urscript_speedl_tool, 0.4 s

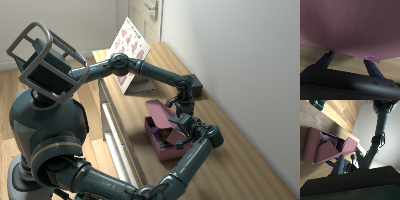R 124 768 833, -49 44 75, -59 -81 9, 36. L 184 928 1014, 3 100 -9, -31 9 95, 90. Base. Camera 989, 2 62 79, 100 -4 0

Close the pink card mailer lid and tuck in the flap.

speedl(in_tool([-0.085, 0.031, 0.061, 0.78, 0.77, -0.77]), a=5) # right
rq_move(158) # right
speedl(in_tool([0.000, 0.000, 0.000, 0.00, 0.00, 0.00]), a=5) # left
rq_move(46) # left
set_base([0.000, 0.000, 0.000])
